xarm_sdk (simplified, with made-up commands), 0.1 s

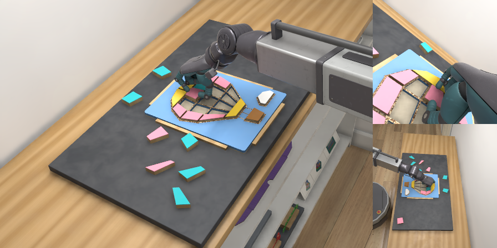R 724 -268 40, 4 4 -100, 98 -17 3, 10, tips 18 26 104, 17 69 106, 7 32 70, -8 29 64, -17 31 57. Base. Camera 290 603 830, 35 -65 -68, -91 -40 -8
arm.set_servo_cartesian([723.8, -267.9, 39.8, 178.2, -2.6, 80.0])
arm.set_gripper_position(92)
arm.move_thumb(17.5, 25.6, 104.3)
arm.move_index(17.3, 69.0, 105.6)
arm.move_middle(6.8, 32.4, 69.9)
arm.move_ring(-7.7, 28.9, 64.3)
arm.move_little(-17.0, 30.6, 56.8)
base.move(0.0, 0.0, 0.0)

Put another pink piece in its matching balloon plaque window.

arm.set_servo_cartesian([723.3, -267.8, 37.9, 178.2, -2.6, 80.0])
arm.set_gripper_position(59)
arm.move_thumb(17.5, 26.6, 103.3)
arm.move_index(17.3, 67.0, 104.6)
arm.move_middle(6.9, 32.5, 69.9)
arm.move_ring(-8.1, 29.2, 63.1)
arm.move_little(-16.6, 30.7, 58.2)
base.move(0.1, -0.1, 0.0)
